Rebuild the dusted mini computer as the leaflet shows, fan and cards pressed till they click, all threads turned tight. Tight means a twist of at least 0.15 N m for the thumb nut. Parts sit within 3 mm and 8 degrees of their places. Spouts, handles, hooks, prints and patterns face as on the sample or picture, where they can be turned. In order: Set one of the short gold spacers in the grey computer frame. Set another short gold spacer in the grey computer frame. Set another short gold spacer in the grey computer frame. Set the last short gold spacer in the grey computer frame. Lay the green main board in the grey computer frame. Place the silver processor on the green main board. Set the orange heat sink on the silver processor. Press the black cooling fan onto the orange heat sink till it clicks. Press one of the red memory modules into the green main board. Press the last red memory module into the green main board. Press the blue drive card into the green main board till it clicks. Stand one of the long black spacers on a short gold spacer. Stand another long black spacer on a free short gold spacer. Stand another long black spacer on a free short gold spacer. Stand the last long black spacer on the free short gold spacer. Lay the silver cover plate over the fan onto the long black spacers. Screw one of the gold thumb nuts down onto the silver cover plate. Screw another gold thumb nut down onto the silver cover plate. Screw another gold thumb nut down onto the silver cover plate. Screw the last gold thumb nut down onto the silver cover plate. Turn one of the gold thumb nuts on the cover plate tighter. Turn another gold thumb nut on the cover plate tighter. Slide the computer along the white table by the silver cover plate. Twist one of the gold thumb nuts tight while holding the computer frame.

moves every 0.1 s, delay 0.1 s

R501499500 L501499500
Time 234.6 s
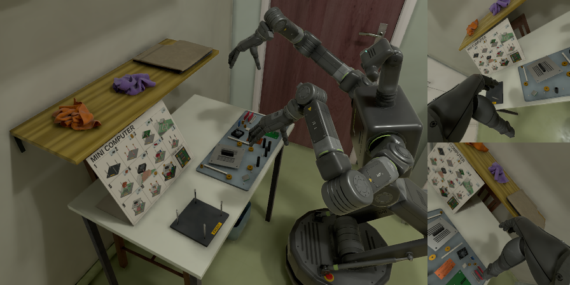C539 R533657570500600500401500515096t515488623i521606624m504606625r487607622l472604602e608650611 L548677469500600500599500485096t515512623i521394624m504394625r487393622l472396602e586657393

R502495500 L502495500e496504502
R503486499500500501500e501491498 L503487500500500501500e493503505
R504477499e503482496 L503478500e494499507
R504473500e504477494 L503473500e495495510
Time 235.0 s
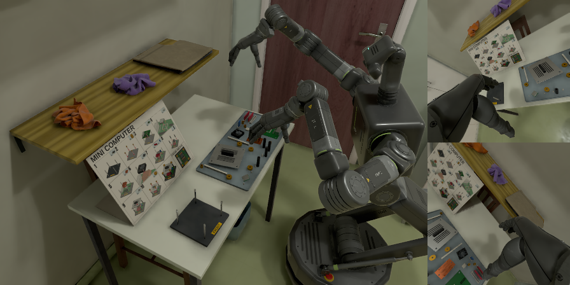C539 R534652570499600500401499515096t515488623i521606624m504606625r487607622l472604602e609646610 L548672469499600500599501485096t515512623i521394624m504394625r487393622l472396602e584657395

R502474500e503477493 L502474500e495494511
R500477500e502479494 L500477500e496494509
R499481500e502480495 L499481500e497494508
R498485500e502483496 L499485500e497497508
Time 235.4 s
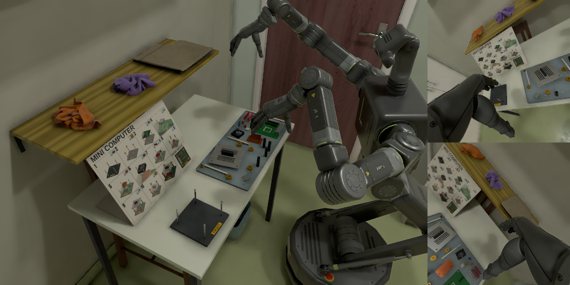C539 R534641570500600500401500515096t515488623i521606624m504606625r487607622l472604602e610636608 L548661469500600500599500485096t515512623i521394624m504394625r487393622l472396602e582654399

R499492501e502488499 L499492500e497502508
R500498501500500499500e501494500 L500497500500500499500e498505506
hold
L501500500
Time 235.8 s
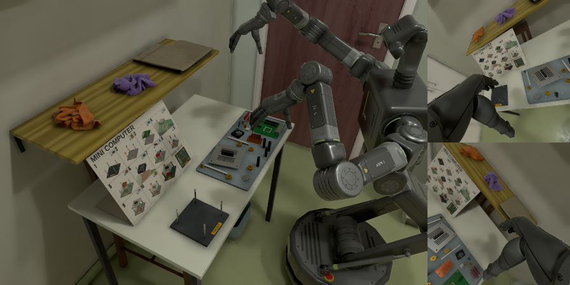C539 R534640570501600500401501515096t515488623i521606624m504606625r487607622l472604602e611633608 L548660469501600500599499485096t515512623i521394624m504394625r487393622l472396602e581655401

hold
hold
B501502499
B502507497
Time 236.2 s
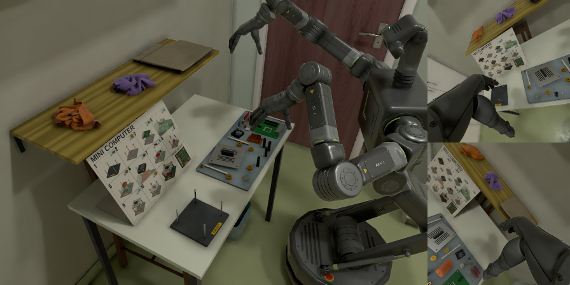C539 R533640570501600500401501515096t515488623i521606624m504606625r487607622l472604602e611633608 L548660469501600500599499485096t515512623i521394624m504394625r487393622l472396602e581655401

B504514495
B506522492
B509529489
B511536486
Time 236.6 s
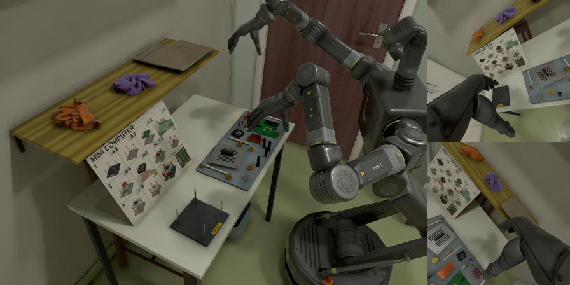C539 R532640567500600500401501517096t515488623i521606624m504606625r487607622l472604602e610633603 L544660466500600500599499483096t515512623i521394624m504394625r487393622l472396602e577655397

B514542483
B515547481
R501499500 B517553479
B518557477
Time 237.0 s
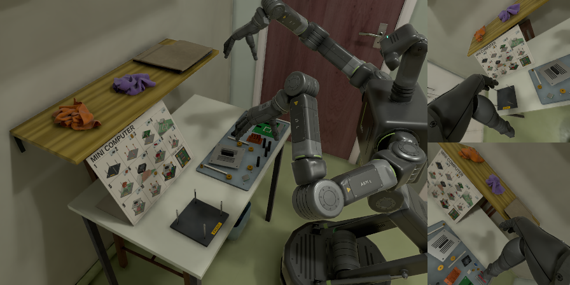C539 R527640556501600500403501522096t515488623i521606624m504606625r487607622l472604602e606633589 L533660454501600500597499478096t515512623i521394624m504394625r487393622l472396602e564655385

B519560476
B520563475
B521565474
B522567473
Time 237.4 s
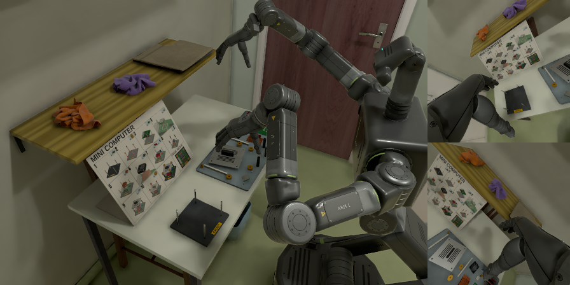C539 R518640540500600500404500529096t515488623i521606624m504606625r487607622l472604602e601633569 L518660439501600500596499471096t515512623i521394624m504394625r487393622l472396602e544655368

B522566474
B522567474
B521565474
B520562475
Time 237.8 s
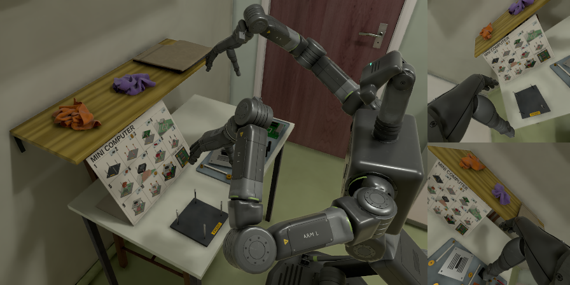C539 R508640525501600500407501537096t515488623i521606624m504606625r487607622l472604602e592633547 L499660424501600500593499463096t515512623i521394624m504394625r487393622l472396602e519655351

B519561476
B518556478
B517552479
B515546481
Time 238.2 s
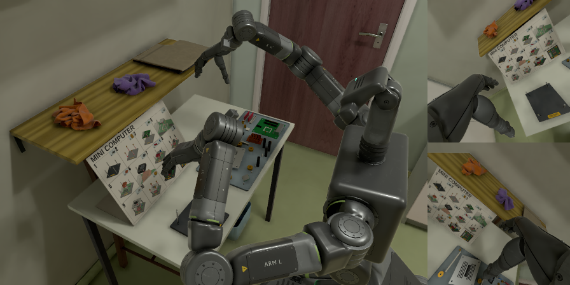C539 R498640512501600500410500544096t515488623i521606624m504606625r487607622l472604602e584633528 L482660412501600500590499456096t515512623i521394624m504394625r487393622l472396602e496655338

B513541483
B510534487
B508527490
B506520492
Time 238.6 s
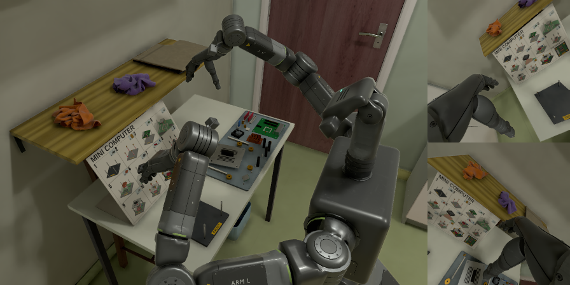C539 R490640504501600500412501548096t515488623i521606624m504606625r487607622l472604602e576633513 L469660404501600500588499452096t515512623i521394624m504394625r487393622l472396602e477655329

B504512494
B502505498
hold
hold
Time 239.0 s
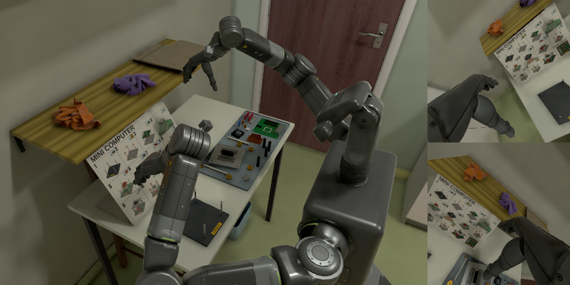C539 R489640502501600500413501549096t515488623i521606624m504606625r487607622l472604602e575633511 L467660403501600500587499451096t515512623i521394624m504394625r487393622l472396602e474655328

hold
hold
hold
hold
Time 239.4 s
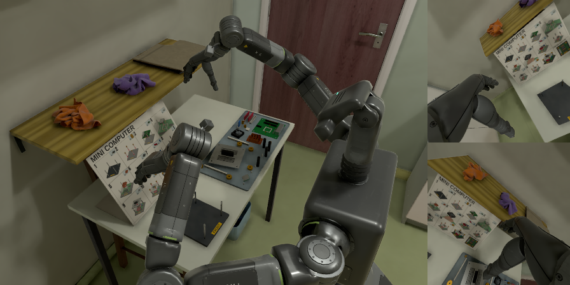C539 R489640503500600500413501549096t515488623i521606624m504606625r487607622l472604602e574633511 L467660403501600500587499451096t515512623i521394624m504394625r487393622l472396602e474655328

L501499500
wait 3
R501500498499500500500
R500502496496500501500
R499505494493501502500
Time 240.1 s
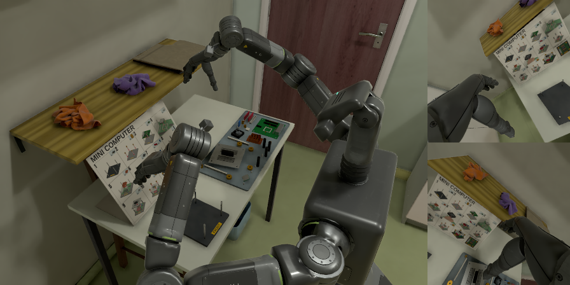C539 R489640502501600499413501549096t515488623i521606624m504606625r487607622l472604602e574633511 L467660403501600500587499451096t515512623i521394624m504394625r487393622l472396602e474655328

R499507492489501503500e504505504
R499509489486501504500e506504505
R499509487483502504500e507507506
R499509484479504504500e508510507
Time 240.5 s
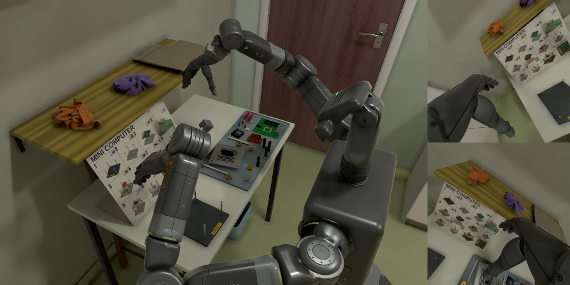C539 R487644498496598481413506550096t515488623i521606624m504606625r487607622l472604602e577636513 L467660403501600500587499451096t515512623i521394624m504394625r487393622l472396602e474655328

R499508481475505504500e508511507
R501508480472506503500e510512508
R502506479468507502500e514515509
R503499479464508501500e515514510
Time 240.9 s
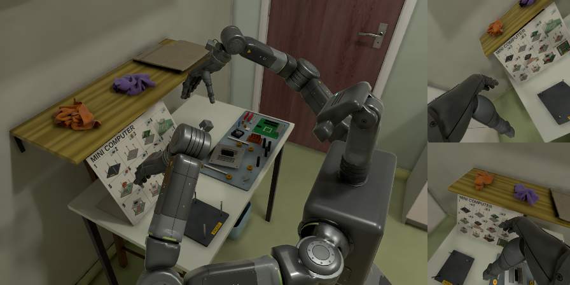C539 R487648490490587451416519551096t515488623i521606624m504606625r487607622l472604602e580640516 L467660403501600500587499451096t515512623i521394624m504394625r487393622l472396602e474656328

R504499481460510499500e515517509
R504493484458512498500e519517509
R505489488455513495500e519515508
R506484494451514492500e521516507
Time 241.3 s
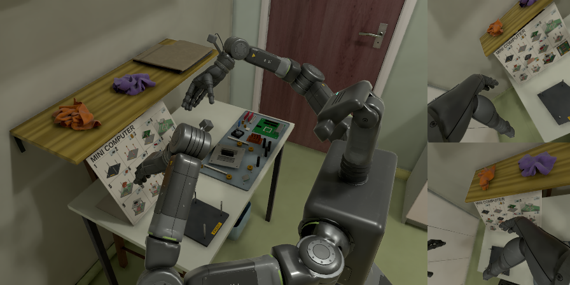C539 R487644479477540411425552542096t515488623i521606624m504606625r487607622l472604602e589648520 L467660404501600500587499451096t515512623i521394624m504394625r487393622l472396602e474655328

R506481502448516490500e524517507
R506481511446516487500e524515506
R505483520444516484500e525516505
R504484529442516483500e526516504
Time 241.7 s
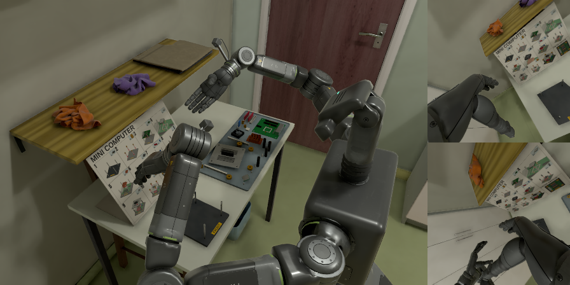C539 R489636481459481411441580510096t515488623i521606624m504606625r487607622l472604602e597653523 L467660403501600500587499451096t515512623i521394624m504394625r487393622l472396602e474655327

R505490538440515481500e527516503
R506498545439514480500e528512501
R507505552437514479500e531510499
R509516554438514479500e530509498
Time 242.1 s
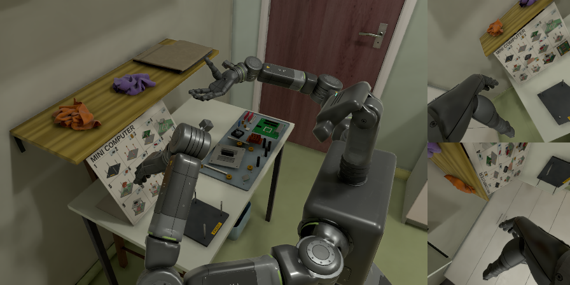C539 R489630499431437464459575448096t515488623i521606624m504606625r487607622l472604602e609659524 L467660404501600500587499451096t515512623i521394624m504394625r487393622l472396602e474655328

R511528555437514479500e528508498
R514537553438514480500
R519545552437515481500
R524549546440516483500
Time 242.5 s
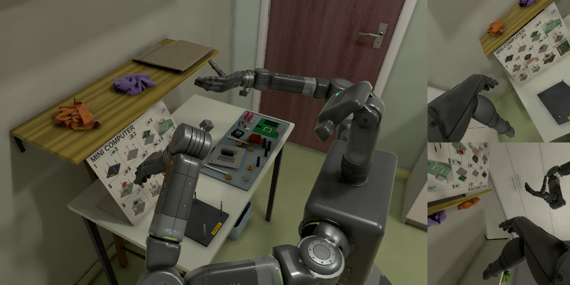C539 R494645529413471540456507410096t515488623i521606624m504606625r487607622l472604602e625663522 L467660404501600500587499451096t515512623i521394624m504394625r487393622l472396602e474656328

R530556541442517484500
R535560536444519485500
R540562530447520485500
R544559524452521486500
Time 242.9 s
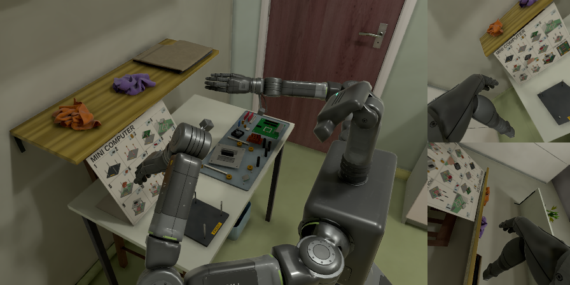C539 R508673547429536560430454445096t515488623i521606624m504606625r487607622l472604602e637663519 L467660404501600500587499451096t515512623i521394624m504394625r487393622l472396602e474656328

R549557519455522486500
R551554514459523486500
R552549508464522487500
R551542503468521488500
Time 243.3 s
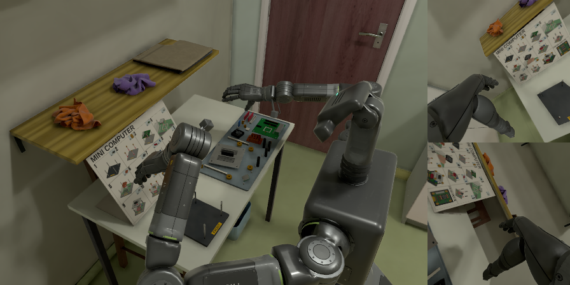C539 R527697554455578542413451498096t515488623i521606624m504606625r487607622l472604602e645661515 L467660404501600500587499451096t515512623i521394624m504394625r487393622l472396602e474656328

R549536499471519488500e517489489
R546530496475517489500e514489491
R540523495479515491500e513489491
R535518493482514492500
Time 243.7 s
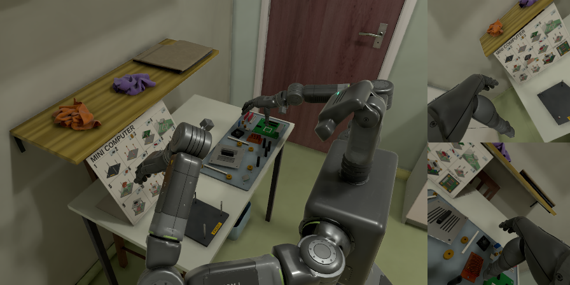C539 R550714554478597513412475541096t515488623i521606624m504606625r487607622l472604602e653657511 L467659404500600500587500451096t515512623i521394624m504394625r487393622l472396602e474655328

R530514493485512493500
R523509494488509494500
R517506495491506496500
R511503496495504497500
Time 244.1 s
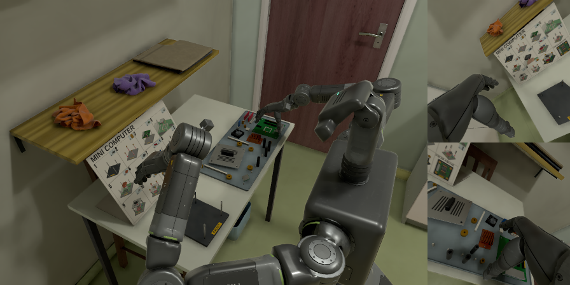C539 R563721550488599492420495560096t515488623i521606624m504606625r487607622l472604602e657654508 L467660404500600500587499451096t515512623i521394624m504394625r487393622l472396602e474655328

hold
hold
R500499499500500500500
hold
hold
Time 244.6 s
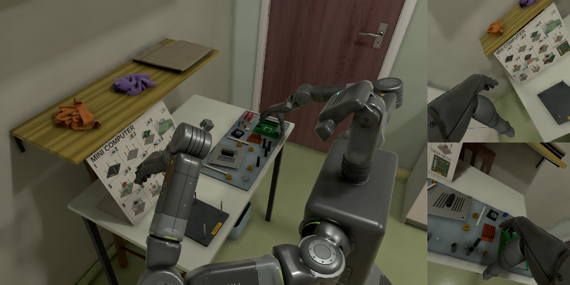C539 R566722549490599488422500563096t515488623i521606624m504606625r487607622l472604602e658653507 L467660404500600500587499451096t515512623i521394624m504394625r487393622l472396602e474655328

hold
hold
R499498499
hold
R499498498
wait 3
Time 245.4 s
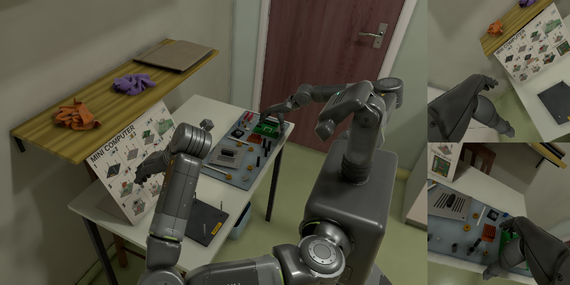C539 R566722549490599488422500563096t515488623i521606624m504606625r487607622l472604602e658653507 L467660404500600500587499451096t515512623i521394624m504394625r487393622l472396602e474655328

Ri499500500m500493500r500499500
Ri497500500m500467494r500480501l501492504
Ri495500500m501445473r501448487l503463506
Ri495500500m502450457r502438457l507439486
Rm502473461r502459447l506447460
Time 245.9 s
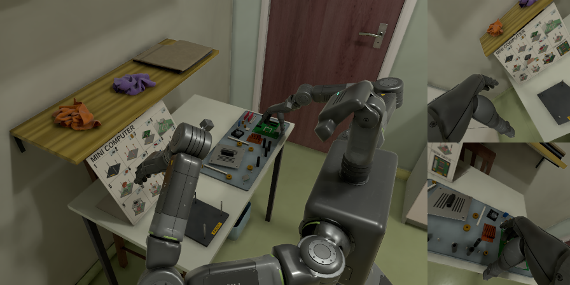C539 R566722549490599488422500563079t515488623i517605624m505559609r488567616l474579609e658653507 L467660404500600500587499451096t515512623i521394624m504394625r487393622l472396602e474655328

Rl504474456
Rm500497492r501499488l500497474
Rm500499495r500500498l500500492
R500498499t500502501i500492502m500500496r500500497l501501495 L500500498t500498501i500502501m500502500r500502500l500501501
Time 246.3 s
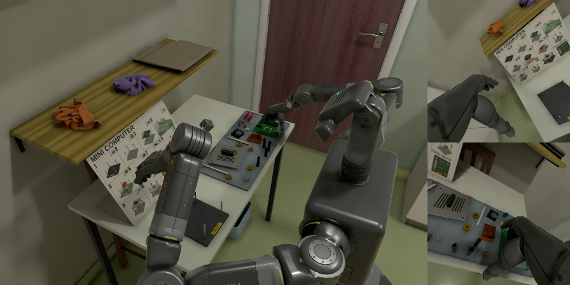C539 R566722549490599488422500563071t515488623i515605624m506543577r490540570l478539563e658653507 L467660404500600500587499451096t515512623i521394624m504394625r487393622l472396602e474655328

R500491499t500507502i500487502 L502507495502500497500t500493501i500507501m500508500r500508500l500505503e502503490
R500483499t500512501i500484501 L504516491504501494500t500489501i500511501m500512500r500512500l500508504e505508480
R499473499t500513501i500488500l500500499 L505526485505501491500t500488500i500513500m500512500r500512500l500508504
R500466499i500490500 L507533481507501488500t500488500i500511500m500512500r500512500l501508504
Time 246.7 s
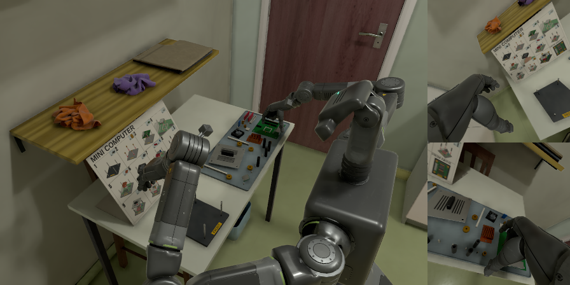C539 R566716549490599488422500563052t515499626i515588625m506543574r490540566l479539560e659652506 L469666401508600504587495450080t515501624i521406626m504405625r488405622l472403606e476659320

R500468499i500488500 L509540479508501486500t500488500i500511500m500512500r500512500l501508503
R500474499t500503498i500488500 L511544477509502484500t500486500i500512500m500512500r500512500l501511502
R500486500499500500500t500508499i500488500 L511546476510502483500t500487500i500512500m500512500r500512500l500512501
R500498500t500510500i500488500 L511547476510501483500t500489500i500512500m500512500r500512500
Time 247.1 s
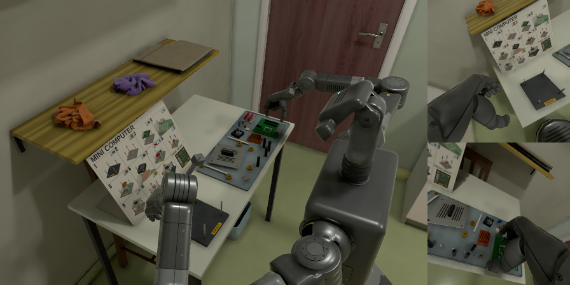C539 R566706549490599488422500563040t515505625i515576626m506543574r490540566l479539560e660651505 L474682393528595515583484447053t515487624i521419625m504419625r488418622l473415610e482668306

R499513499t500511500i500494500 L511547477510501484500t500491500i500512500m500512500r500512500l499509499
R499525499t500511500i500494500 L511548477510502484500t500491500i500511500m500511500r500511500l500509499
R499535500t500511500 L511548477510502483500t500492500i500506500m500505500r500505500l500510500
R499540500t500511500 L511547477509501483500t500497500i500503500m500504500r500503500l500505500
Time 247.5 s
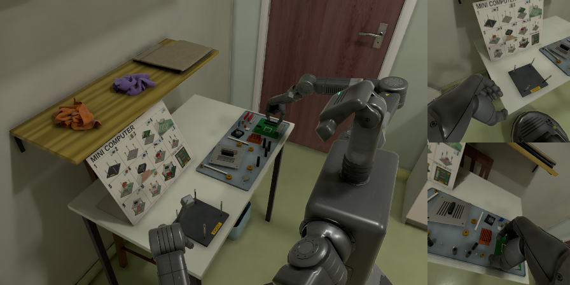C539 R566713549490599487422500563021t515519624i515567626m506543574r490540566l479539560e659652506 L480702384550582527577472442026t515475624i521434626m504433625r488433622l473428609e499670285

R500540500t500503500i500495499 L509541480508501486500t500497500l500504500
R500539500t501512497i502486496m500500498r500501498l500500498 L507536483507501488500t500497499i500503499m500502499
R499532500t500503500i500501500m500501500r500500499l501500500 L505528487506500491500t500499500i500501500m500501500r500501500
R499524500t500506499i500498499m500500499r500500499l500500499 L504521491504500493500t500499500
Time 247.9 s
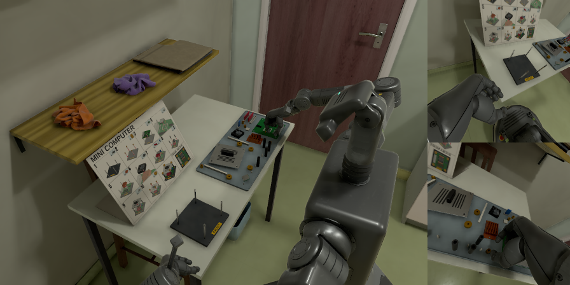C539 R566730549490599487422501563005t516530623i516557624m506543573r490540565l479539559e656653508 L484719376566567535569464437019t515471624i521437625m504436625r488435622l473433609e508665277

R500516500t499498501i498508502m500500501r500500501l500500501 L503512494502500496500i500499500
R500510500i499505501
hold
Ri500502500
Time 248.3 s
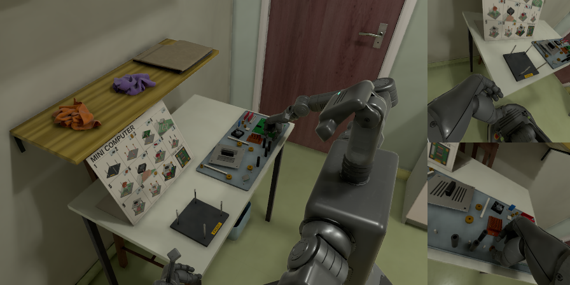C539 R566737549490599487422500563010t515529624i515564625m506544574r490540566l478539560e654655510 L485723374569562537568463436019t515471624i521436625m504436625r488435622l473433609e509664276

hold
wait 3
R499500501
hold
hold
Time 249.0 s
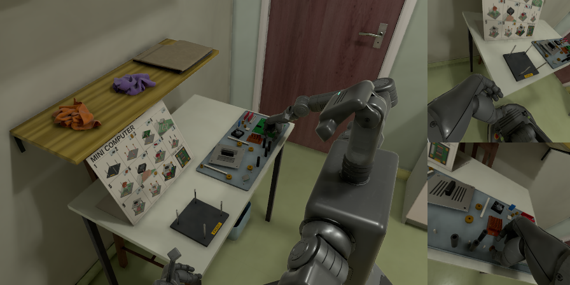C539 R566737549490599487422500563010t515529624i515564625m506544574r490540566l478539560e654655510 L486723374569563537568463436019t515471624i521436625m504436625r488435622l473433609e509664276

hold
R501505498
R502510497
R501512497
R500511499
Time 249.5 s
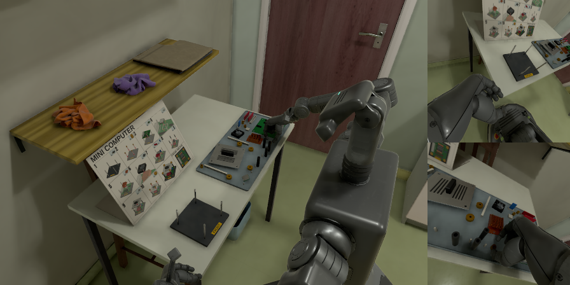C539 R567739548490599487422500563010t515529624i515564625m506544574r490540566l478539560e653656511 L486723374569563537568463436019t515471624i521436625m504436625r488435622l473433609e509664276

R500507500
hold
hold
Rt500503500i500498500
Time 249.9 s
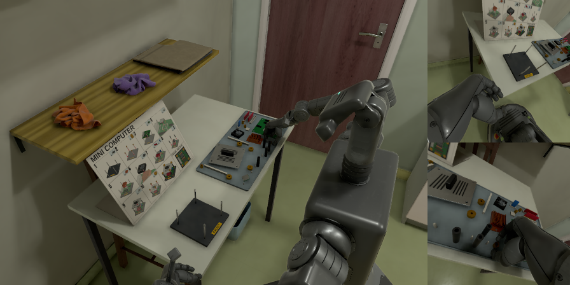C539 R567742548490599487422500563010t515529624i515564625m506544574r490540566l478539560e652656511 L486723374569563537568463436019t515471624i521436625m504436625r488435622l473433609e509664276

R499499500t500505500i500496500
Rt500505500i500496500
Rt500504500i500495500
Rt500504500i501495500
Rt500504500i501495500
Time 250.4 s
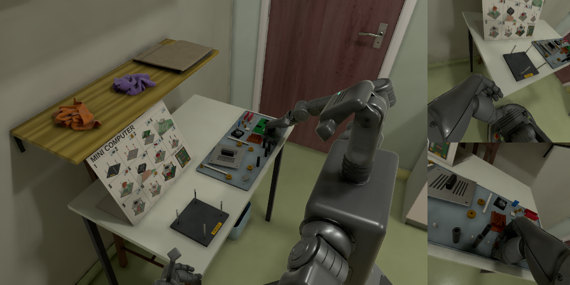C539 R567742548490599487422500563003t515534624i516560625m506544574r490540566l478539560e652656511 L486723374569563537568463436019t515471624i521436625m504436625r488435622l473433609e509664276

Rt500502499i500497499
Rt501507497i501494497m500500497r500500497l501500498
R500498500
R499492500t501508498i501493498m500500497r500500497l501500497
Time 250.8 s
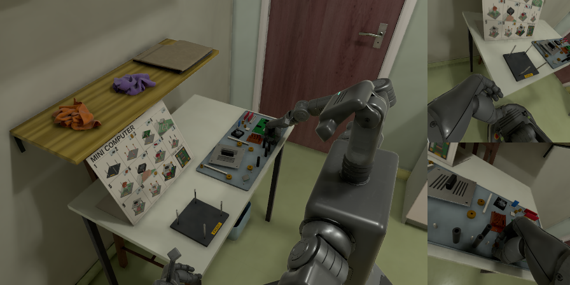C539 R567742548490599487422500563001t515535624i516558625m506544573r490540565l479539559e652656511 L486723374569563537568463436019t515471624i521436625m504436625r488435622l473433609e509664276

R499485500m500500497r500500497
R500483500m500500497r500500497l500500498
R500485500m500500497r500500497l500500498e506499496
R499491500500499500500
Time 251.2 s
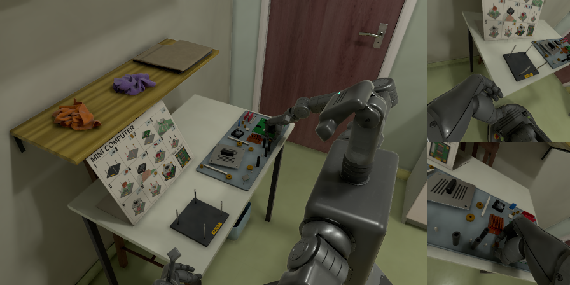C539 R567737548490599488422500563001t515535624i516558625m506544569r490540562l479539556e654655510 L486723374569563537568463436019t515471624i521436625m504436625r488435622l473433609e509664276

R499496500m500500497r500501498l500501498
hold
hold
R499491500m500500498r500501498l500501498
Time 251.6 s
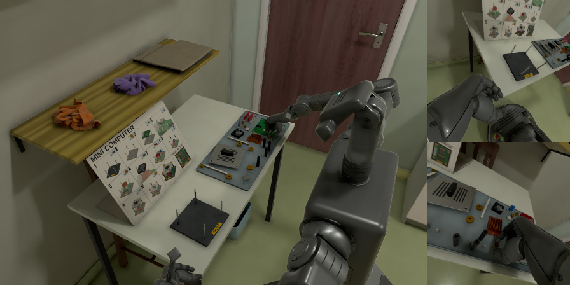C539 R567735548490599487422500562001t515535624i516558625m506544566r490541559l478540554e655655509 L486723374569563537568463436019t515471624i521436625m504436625r488435622l473433609e509664276

R499482499
R496475496
R491474490500499500500
R482475480500497500500 L499500500
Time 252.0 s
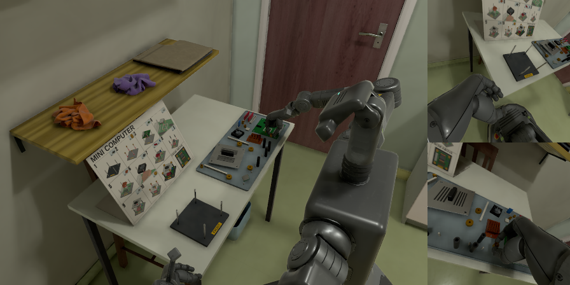C539 R566727547490599487422500562001t515535624i516558625m506544564r490542557l478541552e657653508 L486723374569563537568463436019t515471624i521436625m504436625r488435622l473433609e509664276

R473479470500495500500
R467483463500493500500
R464487460500493500500
R464490459500493500500
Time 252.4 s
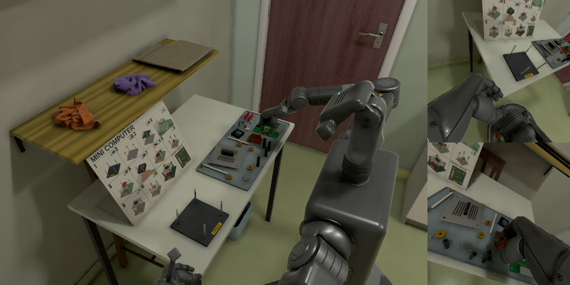C539 R556720536491599487418500557001t515535624i516558625m506544564r490542557l478541552e655655509 L485723374569563537568463436019t515471624i521436625m504436625r488435622l473433609e509665276

R464492458500493500500
R464493459500493500500
R463494459500493501500
R463495458500493501500
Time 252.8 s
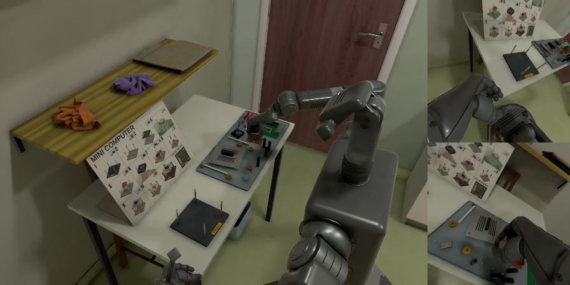C539 R541716518492599487412500548001t515535624i516558625m506544564r490542557l478541552e645661515 L485723374569563537568463436019t515471624i521436625m504436625r488435622l473433609e509665276

R464495458500494501500e458518513
R464495459500494500500e454515512
R464496458500493500500
R464496458501493500500
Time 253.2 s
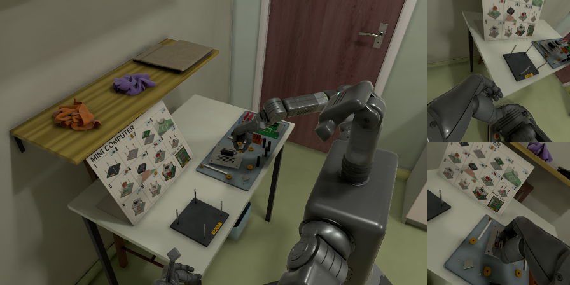C539 R525714500493599486408499539001t515535624i516558625m506544564r490542557l478541552e627668521 L485723374569563537568463436019t515471624i521436625m504436625r488435622l473433609e509665276

R464496459500493501500
R464495458500493501500
R465495459500493501500
R465496458500493501500e445505490
